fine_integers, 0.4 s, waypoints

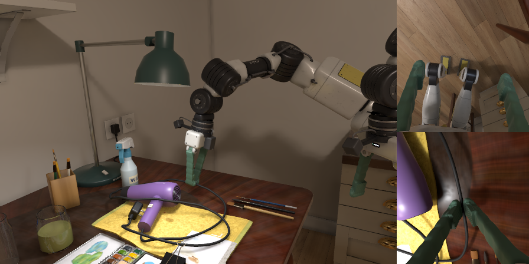R 768 -414 53, 21 -4 -98, -69 -71 -12, 4. L 457 -28 115, -9 0 -100, 0 -100 0, 124. Camera 946 408 441, -23 -94 -27, -97 25 -4
76840,-41427,5304,-28454,11734,-3205,372,45742,-2781,11520,31374,36,-1407,12400

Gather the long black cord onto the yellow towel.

76521,-33476,4799,-27282,12792,-4369,0,45758,-2776,11493,31373,39,-1408,12400
